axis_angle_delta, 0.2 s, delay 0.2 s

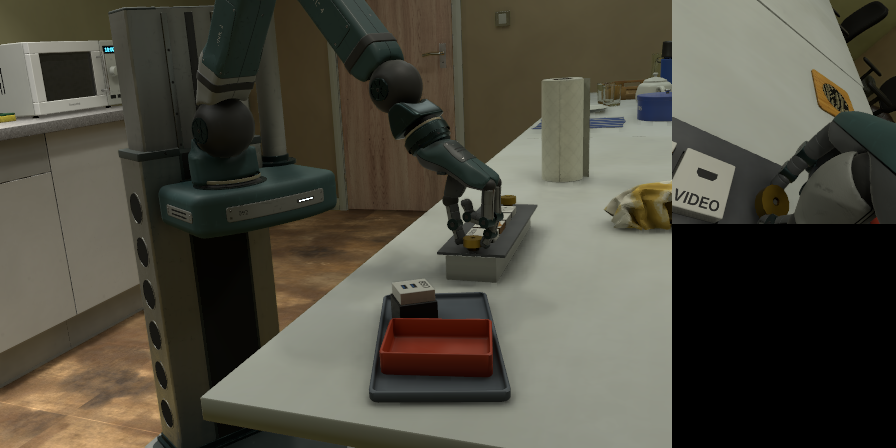R 583 104 59, 0 0 -100, 99 16 0, 11, tips 12 27 124, 17 63 126, 6 43 71. Base. Camera 1216 -566 318, -80 55 -24, 58 81 -8

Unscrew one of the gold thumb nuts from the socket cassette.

position: 0.0 0.0 0.0; rotation: -0.86 0.17 -0.48 0.3; gripper: 0.0; thumb: -0.1 2.0 -0.5; index: 0.3 -1.9 -0.7; middle: 0.0 0.0 0.0
base: 0.0 0.0 0.0
